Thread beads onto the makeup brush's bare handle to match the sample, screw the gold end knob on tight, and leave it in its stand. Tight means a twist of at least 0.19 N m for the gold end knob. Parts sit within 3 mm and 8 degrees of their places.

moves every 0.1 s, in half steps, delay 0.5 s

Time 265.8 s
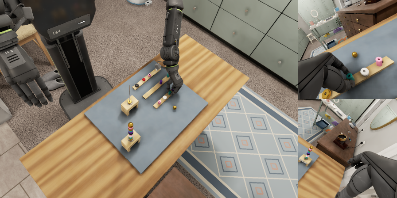C560 R439611318500600500561500421081t513490603i518589604m503590605r489590602l476588586e351578352 L543714382479595478428500569003t512472604i514450606m506463557r492465550l482466545e534634473

L422412471e501462484
Re502502496 L414408468e500460476
L410406468t502493498i500506498e500460472
L410408468t502492498i500507498e498460462
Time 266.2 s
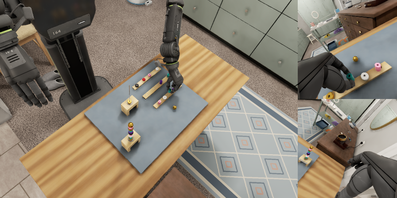C560 R439611318500600500561500421081t513490603i518589604m503590605r489590602l476588586e351578352 L541707382479595477428500569003t512472605i514450606m506463557r492465550l482466545e534632475

L410406468i501508497m500500499r499500499l500500499e495454456
L412406468t502491497i501509497m500500498r499499498
L412406468t502491497l500499498
L410406468m500500498r500499498
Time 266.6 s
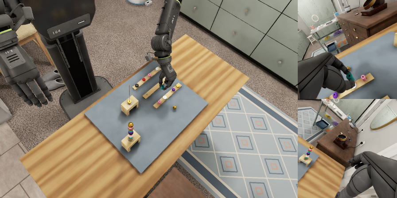C560 R439611318500600500561500421081t513490603i518589604m503590605r489590602l476588586e351578352 L531695377479595477427500569003t512472605i514450606m506463557r492465550l482466545e535626474

L412416466m500499498
L417430461e479452431
L429456461e477462431
L441480460
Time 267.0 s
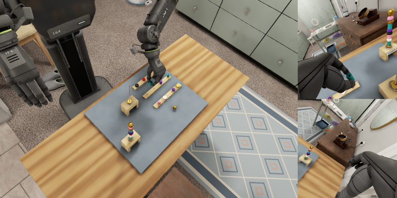C560 R439611318500600500561500421081t513490603i518589604m503590605r489590602l476588586e351579352 L516679372479595477427501569002t513472605i513450605m506463556r491465549l482466545e534619467

L460496469
Lt500492498i501508497
Lt500495499i501505499m500500501
L498500502m500501502r500501501l500501501
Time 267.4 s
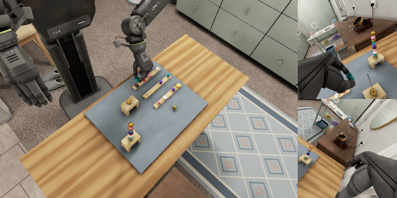C560 R439611318500600500561500421081t513490603i518589604m503590605r489590602l476588586e351579352 L501665366479595477427500569003t513471604i513450605m506462553r491464548l482465543e531611457

Lt501495499m500501503r500501502l500501502
hold
hold
hold
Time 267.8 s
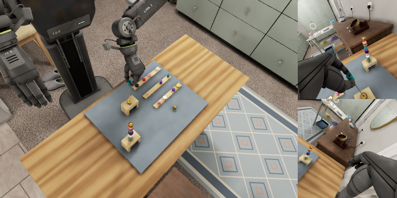C560 R439611318500600500561500421081t513490603i518589604m503590605r489590602l476588586e351579352 L493663359479595478428500569003t513472604i513450605m506462553r491464548l482465543e528607448

L500500502
L500506504
L500510504
L500512504
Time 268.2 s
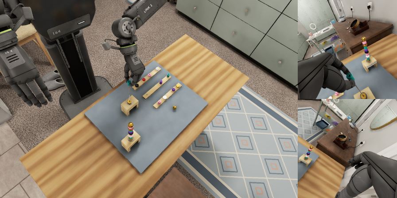C560 R439611318500600500561500421081t513490603i518589604m503590605r489590602l476588586e351579352 L493663360479595478428500569003t513472605i513450606m506463556r491465550l482466545e528608447

L498512504
hold
L498504502
hold
hold
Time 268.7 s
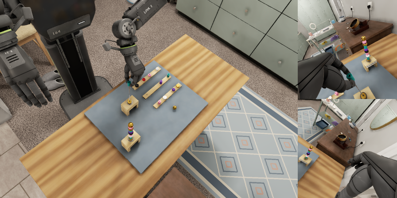C560 R439611318500600500561500421081t513490603i518589604m503590605r489590602l476588586e351579352 L493664360479595478428500569003t513472605i513450606m506463556r491465550l482466545e528608447

L500502502
L500518502
L500538502
L498564502e505530488
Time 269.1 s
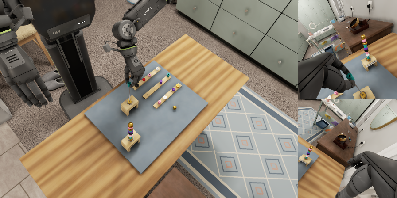C560 R439611318500600500561500421081t513490603i518589604m503590605r489590602l476588586e351579352 L493665360479595478428500569003t513472605i513450606m506463556r491465550l482466545e529609447

L498584504e505542484
L498596504e503550478
L498598502e503558478
L500592502e501556480
L500584502e501550484
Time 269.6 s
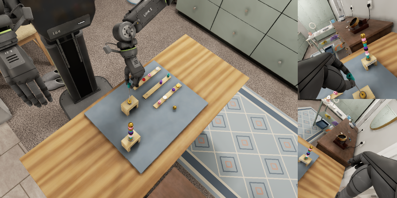C560 R439611318500600500561500421081t513490603i518589604m503590605r489590602l476588586e351579352 L493668360479595478428500569003t513472605i513450606m506463556r491465550l482466545e529611447

L500564504
L498544504t501496499i500504499m500500501r500500501l501500501
L498524502t500499500i500501500m500500501l500500501
L498510502t500501500i500499500m500500499r500500499l500500499
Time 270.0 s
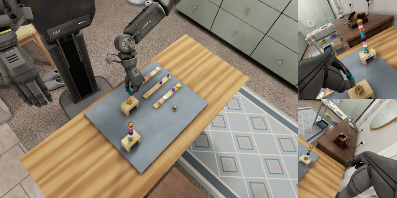C560 R439611318500600500561500421081t513490603i518589604m503590605r489590602l476588586e351579352 L493681360479595478428500569003t513472605i513450606m506463556r491465550l482466545e530618443

Lt500501500i500499500m500500499r500500499l500500499
Lt500502500i500498500
Lt500503500i500498500
Lt500505500i500495500m500500501r500500501l500500501
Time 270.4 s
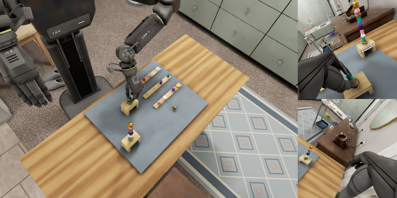C560 R439611318500600500561500421081t513490603i518589604m503590605r489590602l476588586e350578352 L493695360479595478428500569003t513472605i513450606m506463556r492465550l482466545e530626441

Lt500503500m500501503r500501503l500501503
Li499497499m500500504r500501504
Lm500500504r500501504l501501503
Lm500500502r500500502
